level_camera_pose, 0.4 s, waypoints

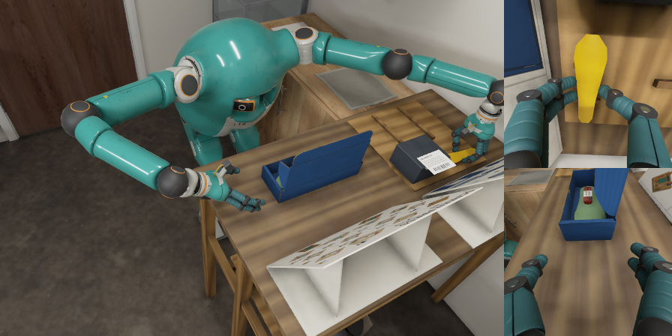R 38 800 644, 75 53 40, 47 1 -88, 116, tips 0 -67 146, 12 66 147, -12 66 147. L 731 820 839, 1 100 -1, -46 2 89, 29, tips 0 23 146, 12 -24 147, -12 -22 147. Base. Camera 1716, 5 74 67, 100 -7 0
R509700411575553540547501412116t500500500i500500500m500500500 L683705460501600499454502589029t500500500i500500500m500500500 B500500500

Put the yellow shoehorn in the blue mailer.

R509700411574553540547500412116 L679694466501600498453502588015t500495498i500505499m500504499
